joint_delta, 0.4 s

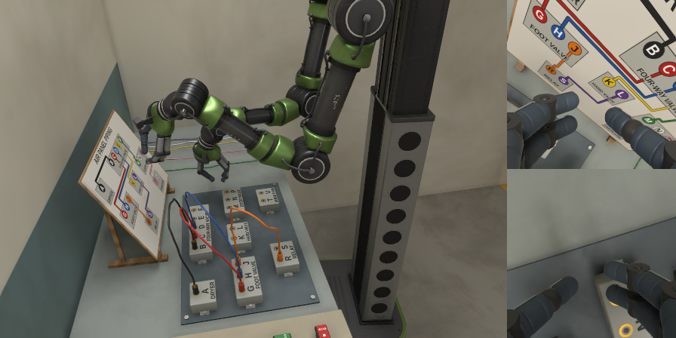R joints -35 8 93 -24 -81 -147, 467 -9 81, -18 -15 -97, -98 4 17, 23, tips 0 -20 146, 12 19 147, -12 20 147. L joints 2 9 120 30 -74 133, 615 188 297, 46 0 -89, 64 -70 33, 23, tips 0 20 145, 12 -19 147, -12 -19 147. Torso joints 724. Base. Camera 284 1103 822, 4 -84 -54, -100 -1 -6

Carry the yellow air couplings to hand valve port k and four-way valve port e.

R500499502500500500499t500500500i500500500m500500500 L499499502499500501501t500501500i500499500m500500500 B549491361
